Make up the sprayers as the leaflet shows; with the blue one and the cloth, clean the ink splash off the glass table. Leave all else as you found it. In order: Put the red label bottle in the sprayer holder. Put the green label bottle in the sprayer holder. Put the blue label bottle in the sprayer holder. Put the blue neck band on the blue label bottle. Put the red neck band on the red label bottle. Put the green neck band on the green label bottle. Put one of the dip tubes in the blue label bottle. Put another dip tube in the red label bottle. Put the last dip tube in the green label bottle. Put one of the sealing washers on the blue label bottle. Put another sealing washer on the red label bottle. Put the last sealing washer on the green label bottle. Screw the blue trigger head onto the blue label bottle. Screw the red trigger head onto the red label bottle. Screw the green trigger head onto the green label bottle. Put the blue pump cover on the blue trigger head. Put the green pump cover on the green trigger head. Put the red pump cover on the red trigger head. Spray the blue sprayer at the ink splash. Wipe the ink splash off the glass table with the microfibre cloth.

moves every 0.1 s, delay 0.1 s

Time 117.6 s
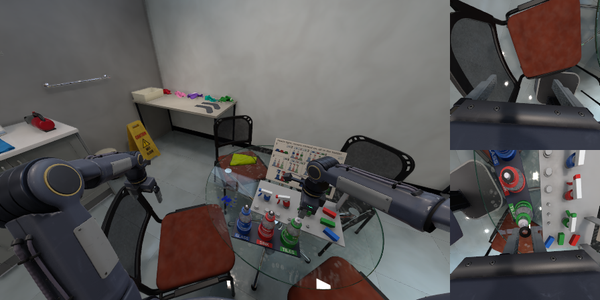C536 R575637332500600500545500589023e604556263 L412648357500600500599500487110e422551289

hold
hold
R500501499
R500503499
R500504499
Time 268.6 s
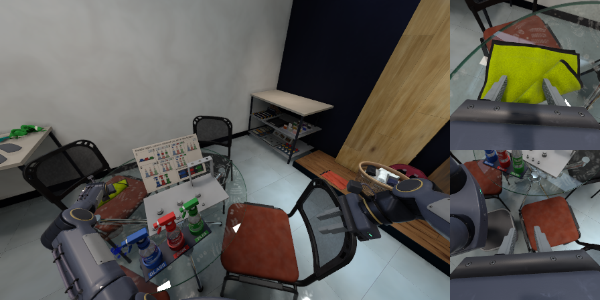C536 R576617312445581520534500594035e581542232 L323687394456577547573500569070e388612305

L501502499500500501490
hold
L500502497499500500490
L500502498499500500490
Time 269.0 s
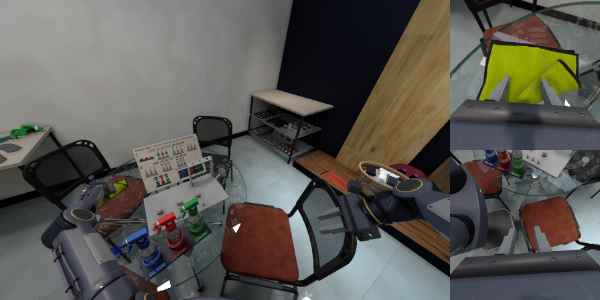C536 R576617311445581520534500594035e581542232 L323687394456576547573500569060e388612305

L500502498499500500490
L500503498
hold
hold
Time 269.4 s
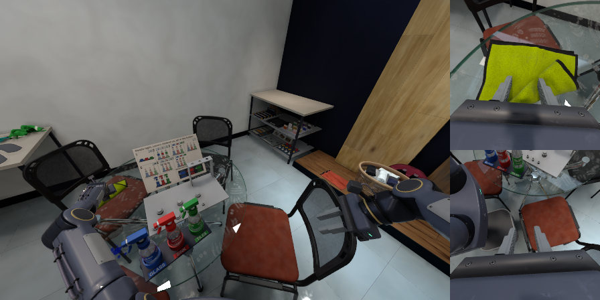C536 R576617312445581520534500594035e580542232 L323687394456576547573500569050e388613305

L500502497499500500490
L500503497499500500490
L500503497499500500490
L500503498499500500490
hold
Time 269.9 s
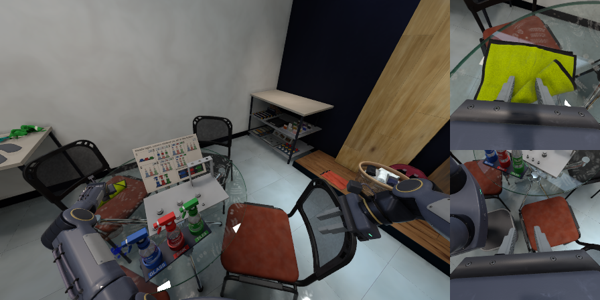C536 R576617312445581520534500594035e580542232 L323687394456576547573500569040e388613305

hold
hold
hold
L500503497499500500490
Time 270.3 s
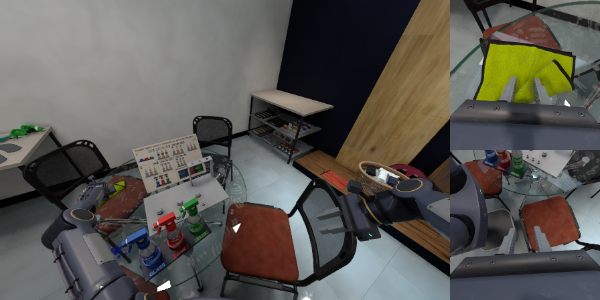C536 R576617312445581520534500594035e580542232 L323687394456576547573500569033e388613305

L500503497499500500490
L500503497499500500490
L500503498499500500490
L500503498499500500490
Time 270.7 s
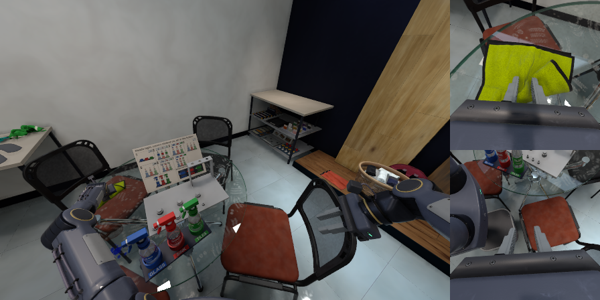C536 R576617312445581520534500594035e580542232 L323687394456576547573500568024e387613305

hold
L500503497499500500493
L500503497499500500493
L500504498499500500495
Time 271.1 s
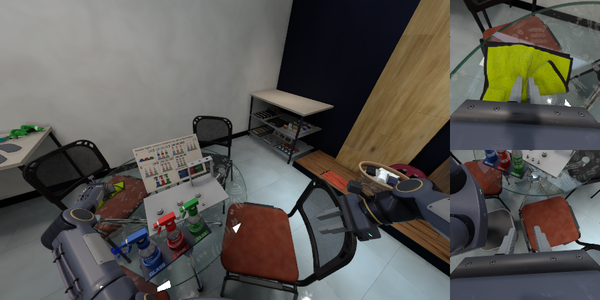C536 R576617312445581520534500594035e580542232 L323687394456576547573500568011e387612305

L500503498499499500495
L500503498499499499495
hold
L501503497499500500495
L501503497499500500495
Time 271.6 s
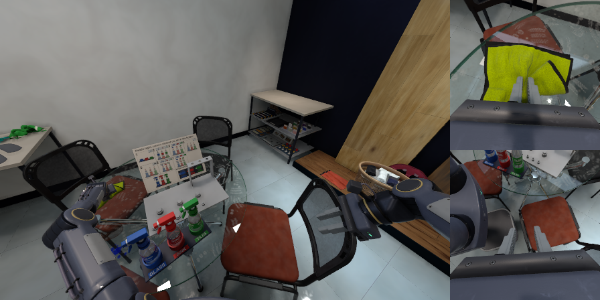C536 R576617312445581520534500594035e581542232 L323687394456576547573500569009e388613305

hold
hold
hold
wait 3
L501488497
